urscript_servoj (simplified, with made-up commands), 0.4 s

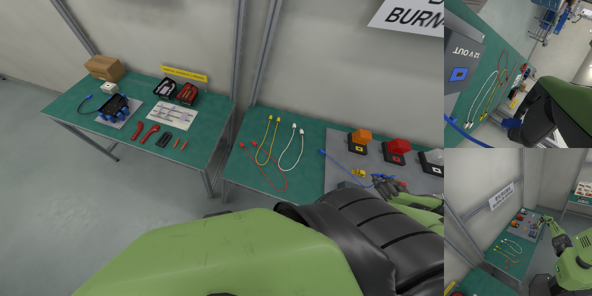R joints -38 65 22 105 -39, 181 -637 186, 96 -7 -25, 4 99 -14, 7, tips 16 31 124, 16 59 125, 6 45 63, -10 43 56. Torso joints 806. Base. Camera 115 -13 734, 48 -9 -87, -18 -98 0
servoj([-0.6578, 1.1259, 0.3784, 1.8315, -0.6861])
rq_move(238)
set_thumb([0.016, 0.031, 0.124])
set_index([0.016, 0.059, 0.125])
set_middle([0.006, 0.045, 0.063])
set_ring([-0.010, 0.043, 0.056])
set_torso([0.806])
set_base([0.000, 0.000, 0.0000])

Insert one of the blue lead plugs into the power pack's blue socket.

servoj([-0.6674, 1.1069, 0.3668, 1.8126, -0.6489])
rq_move(255)
set_thumb([0.016, 0.039, 0.122])
set_index([0.017, 0.050, 0.122])
set_ring([-0.010, 0.043, 0.055])
set_base([0.000, 0.000, -0.0001])
